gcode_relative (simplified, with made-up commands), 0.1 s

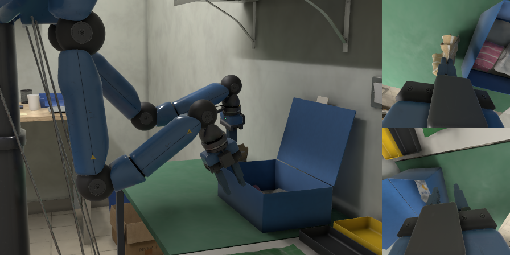R 475 -224 945, 42 4 -91, -91 0 -42, 37. L 645 187 959, 8 13 -99, 1 -99 -13, 3. Base. Camera -41 -1387 1334, 31 93 -18, 95 -32 0

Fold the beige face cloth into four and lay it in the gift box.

T2 G91 G1 X-0.1 Y-6.3 Z0.7 A0.8 B0.1 C0.0 S0.0
